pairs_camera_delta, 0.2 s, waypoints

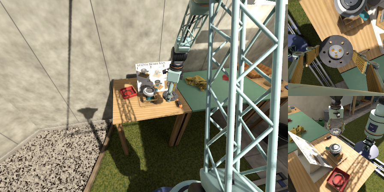R 214 -10 928, 0 74 68, 41 -62 67, 122. Base. Camera 778, 0 -74 -67

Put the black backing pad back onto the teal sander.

position x=-36 y=-27 z=+5 rotation rx=-0.5 ry=+0.0 rz=+0.0 grip=-9 | base forward=+0 left=+0 turn_left=+0.0
